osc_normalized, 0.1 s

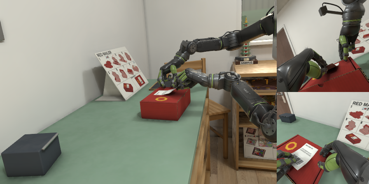R 535 -102 873, -9 50 -86, 98 19 1, 20, tips 15 29 125, 24 64 125, 7 64 125, -10 40 66, -21 39 60. L 472 -21 889, 84 0 -53, -53 -10 -84, 0, tips 15 -35 124, 24 -46 124, 6 -49 125, -10 -42 58, -22 -41 53. Base. Camera 244 954 1132, 38 -89 -25, -93 -37 -10

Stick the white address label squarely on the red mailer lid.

[0.000, 0.000, 0.000, 0.000, 0.000, 0.000, 0.47, 0.000, 0.000, 0.000, 0.000, 0.000, 0.000, 0.000, 0.000, 0.000, 0.000, 0.000, 0.000, 0.000, 0.000, 0.000, 0.000, 0.000, 0.000, 0.000, 0.000, 0.000, 1.00, 0.000, 0.000, 0.000, 0.000, 0.000, 0.000, 0.000, 0.000, 0.000, 0.000, 0.000, 0.000, 0.000, 0.000, 0.000, 0.000, 0.000, 0.000]
